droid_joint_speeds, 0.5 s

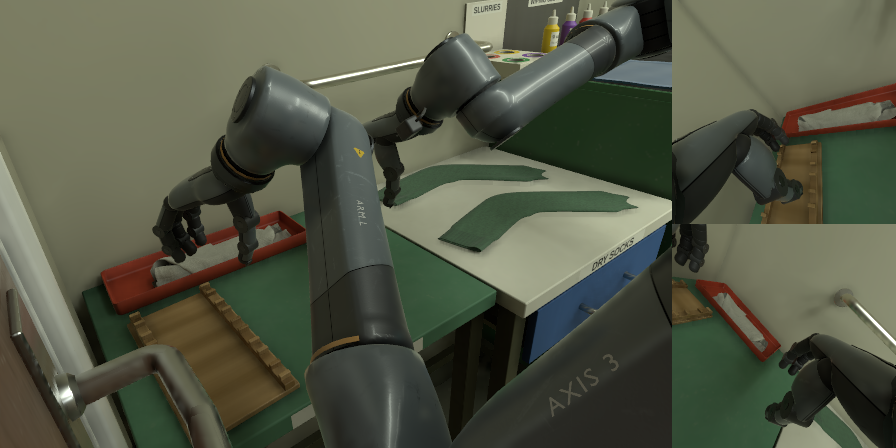R joints 67 43 -81 114 27 -78 89, 569 14 131, 14 -3 -99, 99 9 14, 56, tips 17 11 124, 27 83 125, 6 83 125, -16 83 121. L joints 18 36 -22 114 8 -87 58, 599 258 132, 12 -1 -99, -91 -41 -11, 56, tips 17 -10 123, 27 -83 125, 6 -83 125, -16 -83 121. Torso joints 625. Camera 125 480 425, 66 -58 -48, -69 -72 -7

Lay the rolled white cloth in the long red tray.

[0.01, 0.04, -0.02, 0.06, 0.00, 0.00, 0.02, 0.41, 0.000, 0.000, 0.000, 0.000, 0.000, 0.000, 0.000, 0.000, 0.000, 0.000, 0.000, 0.000, -0.01, 0.00, 0.00, 0.01, -0.01, 0.00, 0.00, 0.41, 0.000, 0.000, 0.000, 0.000, 0.000, 0.000, 0.000, 0.000, 0.000, 0.000, 0.000, 0.000, 0.002]
